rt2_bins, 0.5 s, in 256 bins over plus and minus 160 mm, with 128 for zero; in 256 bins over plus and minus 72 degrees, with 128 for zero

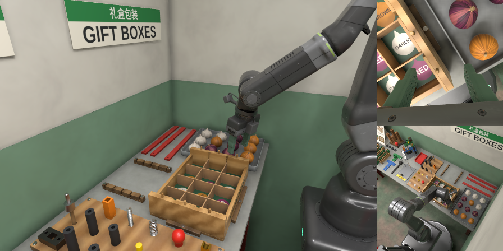R 400 -70 116, 12 -11 -99, -48 -87 4, 62. Base. Camera 291 638 499, 35 -85 -40, -92 -38 0

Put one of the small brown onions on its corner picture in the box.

0 102 74 97 125 121 106 111 128 128 128
